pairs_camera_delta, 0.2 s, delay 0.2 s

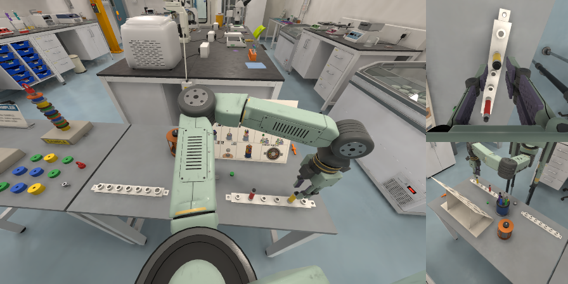R 309 166 498, 0 71 71, 10 71 -70, 30. Base. Camera 581, 0 -71 -71

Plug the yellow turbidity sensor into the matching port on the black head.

position x=-1 y=+14 z=+15 rotation rx=+0.0 ry=+0.1 rz=-0.1 | base forward=+0 left=+0 turn_left=+0.0
